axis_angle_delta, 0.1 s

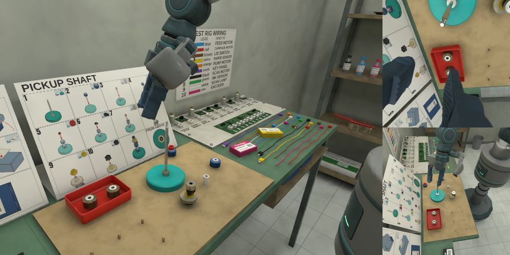R 637 187 1026, 23 25 -94, -77 64 -1, 39. Base. Camera 283 630 1248, 43 -80 -41, -87 -50 6

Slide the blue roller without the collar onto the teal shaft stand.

position: -2.5 -4.7 0.1; rotation: 0.11 -0.04 0.99 19.1
base: 0.0 0.0 0.0
